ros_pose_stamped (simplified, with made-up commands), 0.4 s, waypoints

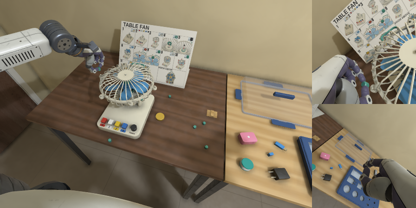R 279 -451 425, 0 0 -100, 100 0 0, 0, tips 33 78 94, 29 110 121, 5 41 64, -10 38 59, -22 37 54. L 570 419 208, 0 0 -100, -100 0 0, 2, tips 18 -34 106, 19 -58 108, 7 -45 63, -10 -43 56, -22 -42 51. Base. Head 17 50. Camera 123 23 630, 61 18 -77, 29 -96 0
right_pose: {position: {x: 0.2789, y: -0.4506, z: 0.4250}, orientation: {x: 0.708, y: 0.706, z: -0.001, w: 0.002}}
right_gripper: {position: 0.0000}
right_thumb: {thumb_x: 0.0326, thumb_y: 0.0780, thumb_z: 0.0944}
right_index: {index_x: 0.0291, index_y: 0.1100, index_z: 0.1211}
right_middle: {middle_x: 0.0053, middle_y: 0.0405, middle_z: 0.0643}
right_ring: {ring_x: -0.0099, ring_y: 0.0375, ring_z: 0.0588}
right_little: {little_x: -0.0222, little_y: 0.0374, little_z: 0.0543}
left_pose: {position: {x: 0.5704, y: 0.4194, z: 0.2077}, orientation: {x: 0.708, y: -0.706, z: 0.000, w: 0.001}}
left_gripper: {position: 0.0024}
left_thumb: {thumb_x: 0.0178, thumb_y: -0.0338, thumb_z: 0.1061}
left_index: {index_x: 0.0188, index_y: -0.0577, index_z: 0.1080}
left_middle: {middle_x: 0.0066, middle_y: -0.0447, middle_z: 0.0628}
left_ring: {ring_x: -0.0101, ring_y: -0.0433, ring_z: 0.0558}
left_little: {little_x: -0.0221, little_y: -0.0422, little_z: 0.0509}
base: {forward: 0.0000, left: 0.0000, turn_left: 0.000}
head: {pan: 0.293, tilt: 0.881}

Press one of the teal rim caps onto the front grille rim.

right_pose: {position: {x: 0.2794, y: -0.4511, z: 0.4246}, orientation: {x: 0.708, y: 0.706, z: -0.002, w: 0.002}}
right_middle: {middle_x: 0.0053, middle_y: 0.0405, middle_z: 0.0642}
right_ring: {ring_x: -0.0099, ring_y: 0.0378, ring_z: 0.0591}
right_little: {little_x: -0.0220, little_y: 0.0374, little_z: 0.0542}
left_pose: {position: {x: 0.5703, y: 0.4210, z: 0.1892}, orientation: {x: 0.705, y: -0.709, z: -0.001, w: 0.001}}
left_gripper: {position: 0.0000}
left_thumb: {thumb_x: 0.0180, thumb_y: -0.0406, thumb_z: 0.1027}
left_index: {index_x: 0.0203, index_y: -0.0488, index_z: 0.1030}
left_middle: {middle_x: 0.0066, middle_y: -0.0448, middle_z: 0.0628}
left_ring: {ring_x: -0.0104, ring_y: -0.0427, ring_z: 0.0560}
left_little: {little_x: -0.0216, little_y: -0.0418, little_z: 0.0512}
